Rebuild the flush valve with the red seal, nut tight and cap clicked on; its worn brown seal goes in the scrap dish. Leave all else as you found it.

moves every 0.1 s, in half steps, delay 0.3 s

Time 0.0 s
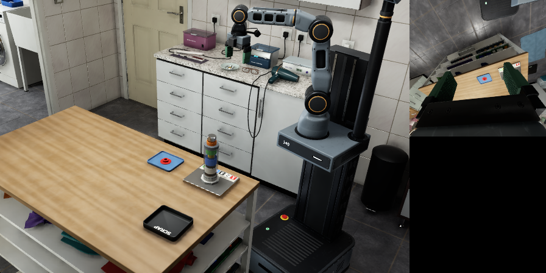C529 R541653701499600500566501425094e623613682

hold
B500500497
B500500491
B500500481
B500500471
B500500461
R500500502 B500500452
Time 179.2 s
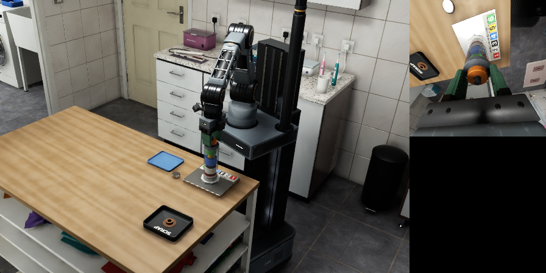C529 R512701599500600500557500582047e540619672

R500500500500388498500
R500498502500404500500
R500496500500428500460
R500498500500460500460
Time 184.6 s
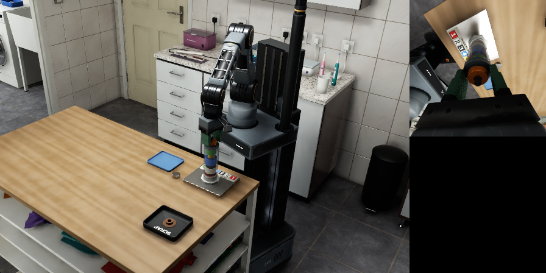C529 R512701599500600500434500425047e540619672

R500498500500384498500
R500498500500384498500
R500500500500384500500
R500500500498384500500
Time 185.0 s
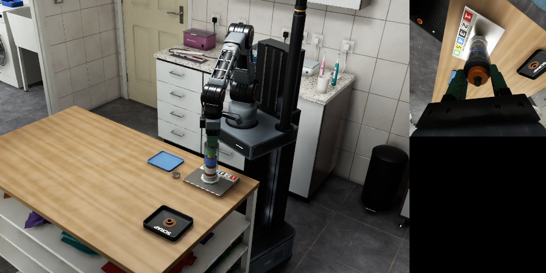C529 R512701599500600500512500401047e540619672

R500500500500384500500
R498500500500384500500
R500500500500384498500
R500500500500384498500
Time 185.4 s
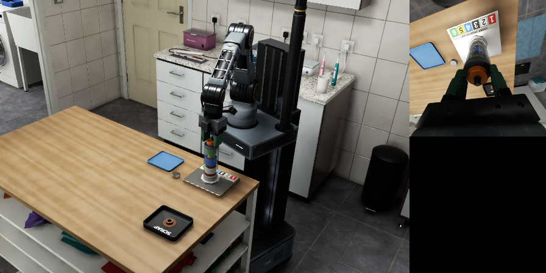C529 R512701599500600500582500443047e540619672

R500500500500386500500
R500500500498384500500
R500500502498386498500
R500500502500384500500
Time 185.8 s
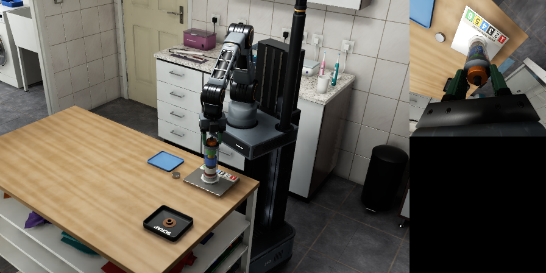C529 R512701599500600500597500523047e540619672

R500500500500384500500
R500500500500382500500
R500500500500384500500
R500500500500384500500
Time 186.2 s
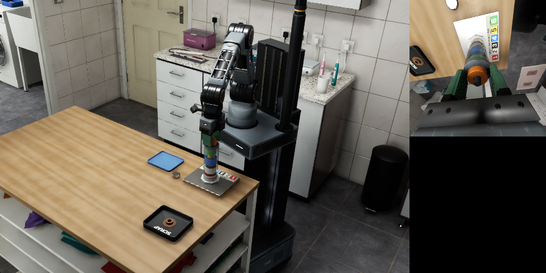C529 R512701599500600500548500588047e540619672

R500500500500388498500
R500498500500406498500
R498498500498430500460
R500498500498460500460
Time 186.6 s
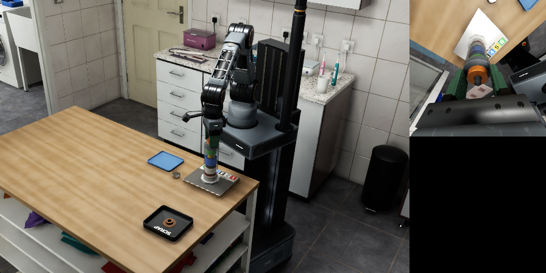C529 R512701599500600500467500594047e540619672

R500500500500486500460
R500502500
hold
R500500502500500500461
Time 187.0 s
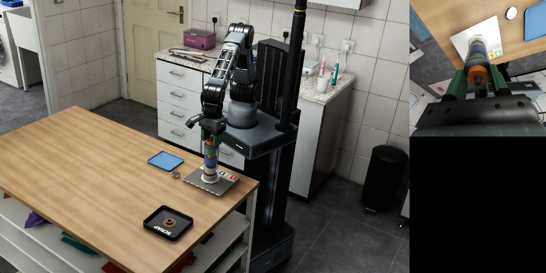C529 R512701599500600500430500572047e540619672

R500500500
hold
hold
R500500500500526500500
R500500500500556500500
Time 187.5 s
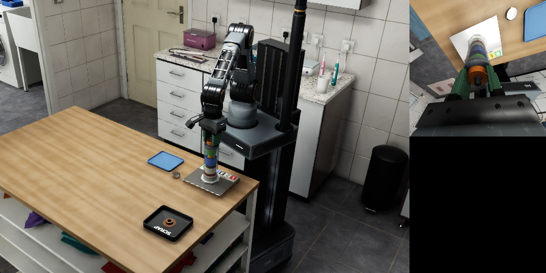C529 R512701599500600500430500572034e540619672

R500500500500584500500
R500500500500602500500
R500500500500612500500
R500500500502616500500
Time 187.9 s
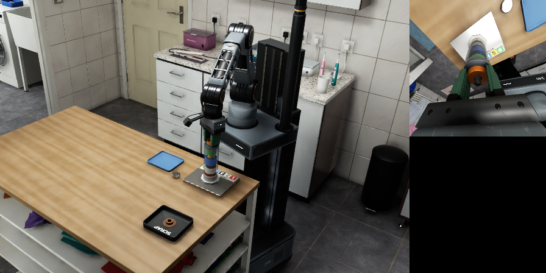C529 R512701599500600500452500588034e540619672

R500500500502618502500
R500500500502614502500
R500500500502616500500
R500500500502616500500
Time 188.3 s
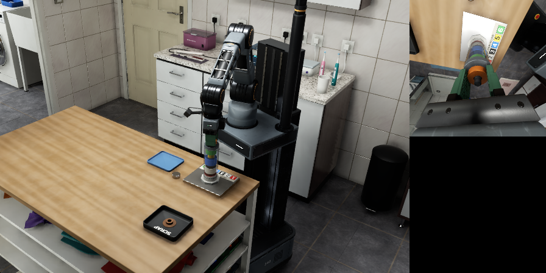C529 R512701599500600500530500595034e540619672

R500500500502616500500
R500500500502616500500
R500500500502616500500
R500500500502616500500
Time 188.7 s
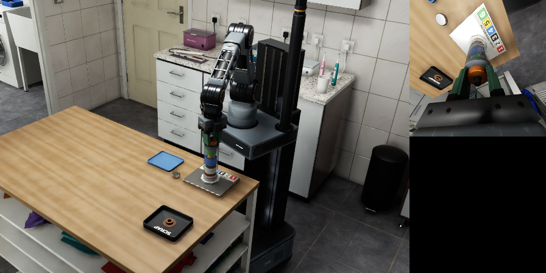C529 R512701599500600499591500541034e540619672

R500500500502614500500
R500500500502616500500
R500500500502618500500
R500500500502616500500
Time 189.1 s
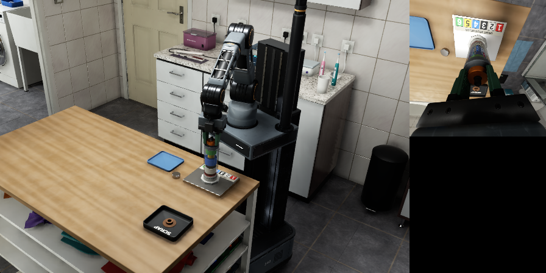C529 R512701599500600499592500460034e540619672

R500500500504616501500
R500500500504614501500
R500500500502614498500
R500500500502616498500
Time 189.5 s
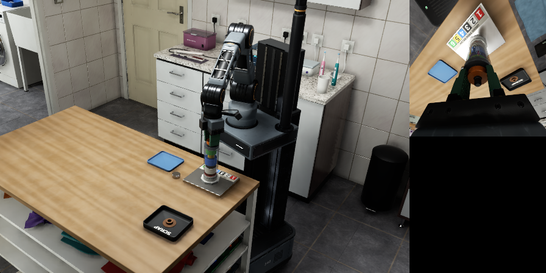C529 R512702599500600499531499405034e540619672

R500500500502616498500
R500500500502618498500
R500500500502616498500
R500500500502614498500
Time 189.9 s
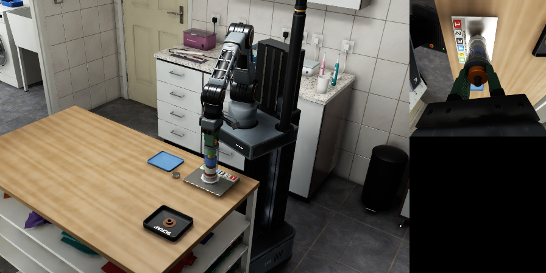C529 R512702599499600499450499413034e540619672

R500500500502594498500
R500500500500572498513
R500500500500540498500
hold
